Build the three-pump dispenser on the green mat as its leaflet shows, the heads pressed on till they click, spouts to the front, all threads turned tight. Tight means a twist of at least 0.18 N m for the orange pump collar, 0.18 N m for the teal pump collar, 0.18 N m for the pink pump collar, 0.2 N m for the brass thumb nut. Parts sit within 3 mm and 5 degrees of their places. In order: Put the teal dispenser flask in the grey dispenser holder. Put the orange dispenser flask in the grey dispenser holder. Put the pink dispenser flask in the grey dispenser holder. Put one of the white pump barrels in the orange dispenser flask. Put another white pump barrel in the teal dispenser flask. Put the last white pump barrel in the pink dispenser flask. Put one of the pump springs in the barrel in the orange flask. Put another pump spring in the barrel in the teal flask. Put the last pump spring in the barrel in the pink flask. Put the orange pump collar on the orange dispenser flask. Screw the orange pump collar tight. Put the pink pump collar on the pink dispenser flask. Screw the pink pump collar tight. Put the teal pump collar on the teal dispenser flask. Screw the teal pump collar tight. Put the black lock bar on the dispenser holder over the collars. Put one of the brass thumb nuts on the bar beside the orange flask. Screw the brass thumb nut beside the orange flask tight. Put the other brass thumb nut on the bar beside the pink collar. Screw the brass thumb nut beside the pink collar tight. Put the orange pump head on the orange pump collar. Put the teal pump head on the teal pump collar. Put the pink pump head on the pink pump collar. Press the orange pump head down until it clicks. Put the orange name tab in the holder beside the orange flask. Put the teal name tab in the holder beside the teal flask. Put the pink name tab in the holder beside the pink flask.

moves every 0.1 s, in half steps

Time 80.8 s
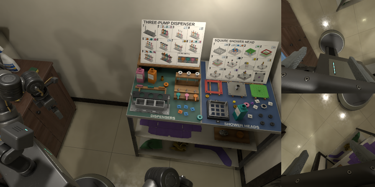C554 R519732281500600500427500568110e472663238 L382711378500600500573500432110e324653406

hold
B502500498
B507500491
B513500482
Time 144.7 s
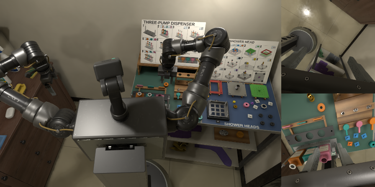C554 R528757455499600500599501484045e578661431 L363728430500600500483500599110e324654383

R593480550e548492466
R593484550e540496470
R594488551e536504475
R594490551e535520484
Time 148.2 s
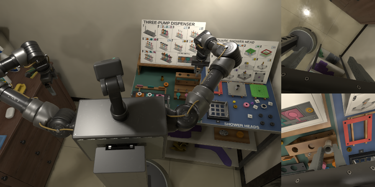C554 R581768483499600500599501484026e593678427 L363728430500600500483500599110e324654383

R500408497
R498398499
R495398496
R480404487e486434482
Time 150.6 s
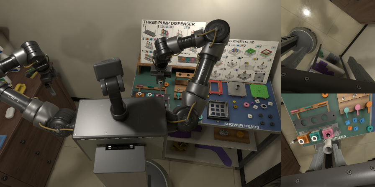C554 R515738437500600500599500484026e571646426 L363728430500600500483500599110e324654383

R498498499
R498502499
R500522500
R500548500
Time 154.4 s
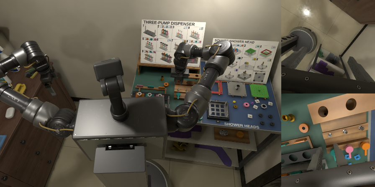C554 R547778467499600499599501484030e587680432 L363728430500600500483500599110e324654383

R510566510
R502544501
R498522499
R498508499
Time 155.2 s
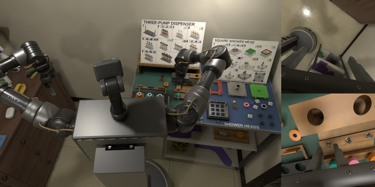C554 R549793469500600500599500484030e586688434 L363728430500600500483500599110e324654383

R502530501e502534501
R502526501e506528499
hold
R500504500
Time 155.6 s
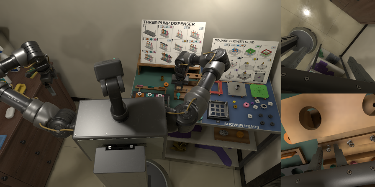C554 R550798469499600500599501484030e586694434 L363728430500600500483500599110e324654383

R498500499500500500479
hold
hold
hold
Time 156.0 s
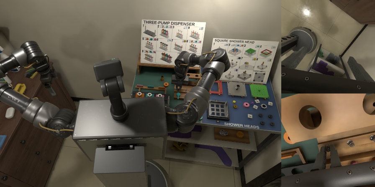C554 R549798469499600500599501484012e586694434 L363728430500600500483500599110e324654383

hold
hold
R500478500
R500456500
R500430500
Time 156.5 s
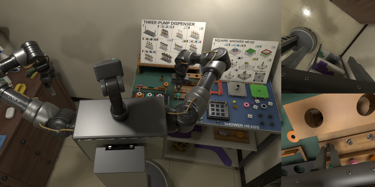C554 R549793469499600500599501484012e587691433 L363728430500600500483500599110e324654383

R497414498
R485406494
R470410487
R450418480
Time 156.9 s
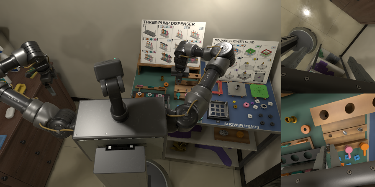C554 R546774468499600500599501484012e588680431 L363728430500600500483500599110e324654383

R435428474e468448509
R424436468
R418446466
R415454466e445456516
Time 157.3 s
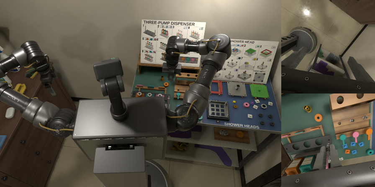C554 R530760462500600500599501484012e581670433 L363728430500600500483500599110e324654383

R414458465e435446514
R410466463e431456516
R409472462e431470518
R408478463e426480519
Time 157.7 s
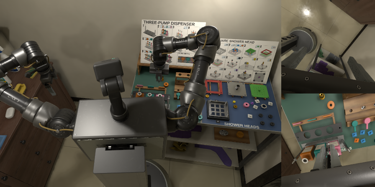C554 R511752454500600500599500484012e566660437 L363728430500600500483500599110e324654383

R406486462e421486518
R404498461
R408510463
R421528468
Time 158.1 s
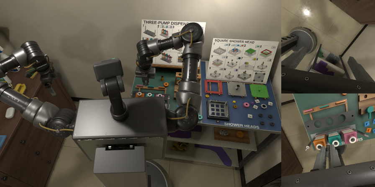C554 R491751446500600500599500484012e548659441 L363728430500600500483500599110e324654383

R442542477
R465544486
R485538494
R497522498
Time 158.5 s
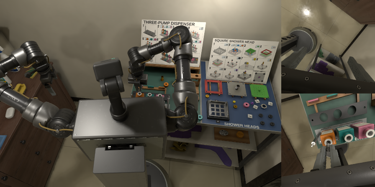C554 R482760442500600500599500484012e538666445 L362728430500600500483500599110e324654383

hold
hold
R501500498
hold
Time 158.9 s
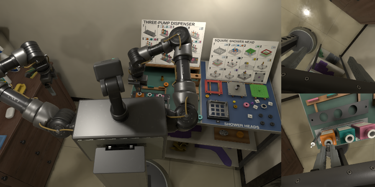C554 R482761442499600500599501484012e538666445 L363728430500600500483500599110e324654383

R503508500
R503516500
R503518500
R500514500
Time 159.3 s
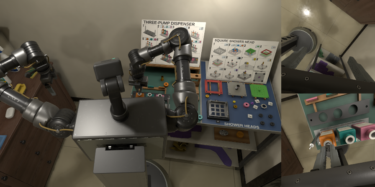C554 R482764442499600500599500484012e538669446 L363728430500600500483500599110e324654383

R500508500
hold
R500500500
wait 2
R500508500
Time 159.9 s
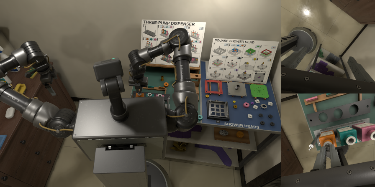C554 R482765442499600500599501484012e538669446 L363728430500600500483500599110e324654383

R500514500
R500516500e492506501
R500516500
hold
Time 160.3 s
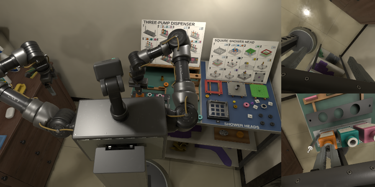C554 R482768442500600500599500484012e537671446 L363728430500600500483500599110e324654383

hold
hold
R500500500500500500511
hold
hold
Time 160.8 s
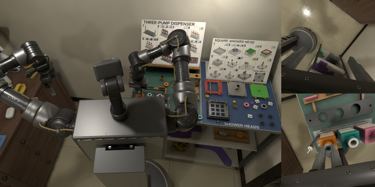C554 R482768442499600500599501484016e537671447 L363728430500600500483500599110e324654383

R501500498
hold
hold
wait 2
R504480501
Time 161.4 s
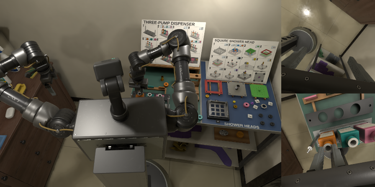C554 R482768442499600500599500484023e537671447 L363728430500600500483500599110e324654383

R512460504500500500508
R530450510
R554452515
R576464522
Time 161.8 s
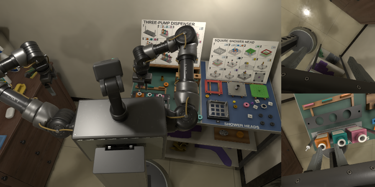C554 R490758445499600500599501484031e545665444 L362728430500600500483500599110e324654383

R594478528
R600494530e594494475
R600504530e588500473
R597510530e585510474
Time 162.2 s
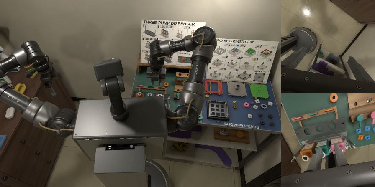C554 R512757451499600500599501484031e564663439 L363728430500600500483500599110e324654383

R597516530e580516473
R597522528e573520472
R598528529e569524472
R596532529e562526471
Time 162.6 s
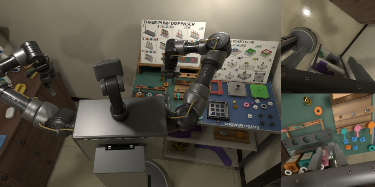C554 R532762457499600500599501484031e581668432 L363728430500600500483500599110e324654383

R593536530e556528472
R591542528e548532476
R588548526e544534478
R582556524e535538484
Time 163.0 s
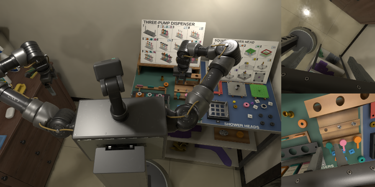C554 R552772463499600499599501484031e592674427 L363728430500600500483500599110e324654383

R575564524e534548485
R558572519e522560494
R542574514e513558500
R522562507
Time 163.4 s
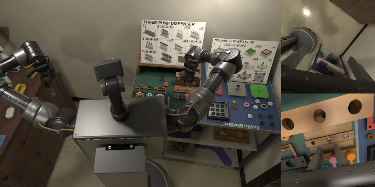C554 R564787467499600499599501484031e597686425 L363728430500600500483500599110e324654383

R509544502
R500524500
hold
hold
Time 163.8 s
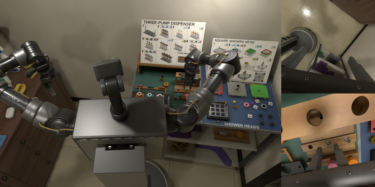C554 R564792467500600500599500484031e596690426 L363728430500600500483500599110e324654383

hold
R500512500
R499524502
R500528500
R500524500
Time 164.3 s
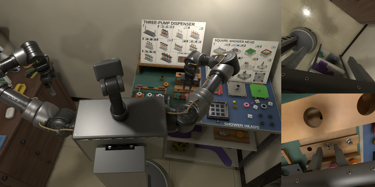C554 R564796467499600500599501484031e596692427 L363728430500600500483500599110e324654383

R500514500
hold
hold
R498500499500500500479
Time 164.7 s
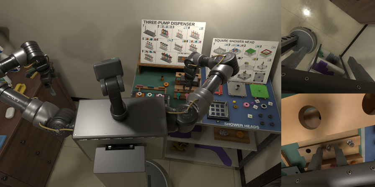C554 R564798467499600500599501484031e595694427 L363728430500600500483500599110e324654383

R500500500
hold
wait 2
R500498500500500500497
hold
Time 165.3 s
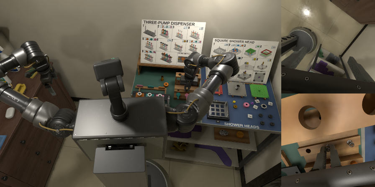C554 R564798467499600500599501484012e595694427 L363728430500600500483500599110e324654383

hold
hold
R500478500
R500452500
R498424499
